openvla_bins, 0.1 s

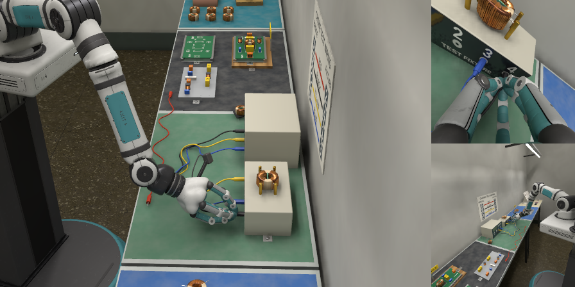R 41 175 1518, 87 43 25, -20 75 -63, 3, tips 0 -9 145, 7 -2 146, 3 8 146, -7 9 147, -12 -4 148. Base. Camera 1037, -1 -83 -55

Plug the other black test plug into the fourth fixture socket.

123 129 129 128 128 128 58 128 128 128 128 128 128 128 128 128 128 128 128 128 128 128 128 128 128
